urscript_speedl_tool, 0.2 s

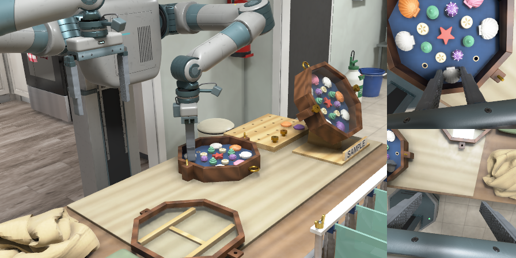R -240 300 1041, 0 100 0, -70 0 -72, 128. L -32 518 1208, 0 100 0, 3 0 -100, 37. Base. Camera 566, -2 34 94, 100 5 0

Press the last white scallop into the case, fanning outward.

speedl(in_tool([-0.002, 0.000, -0.001, 0.00, 0.00, 0.00]), a=5) # right
rq_move(0) # right
speedl(in_tool([0.001, -0.002, 0.067, 0.00, 0.00, 0.00]), a=5) # left
rq_move(201) # left
set_base([0.000, 0.000, 0.00])
